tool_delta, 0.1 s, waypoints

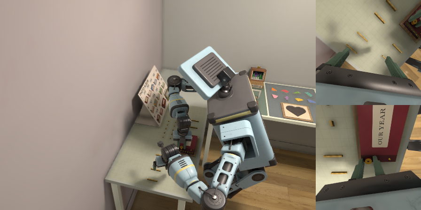R 150 1176 1080, 0 100 0, 100 0 -5, 27. L 37 1109 873, -10 94 34, 97 1 26, 106. Base. Camera 1222, 0 61 79, 100 0 0

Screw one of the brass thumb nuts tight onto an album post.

R501500500500500504499 L500500499 B500500500
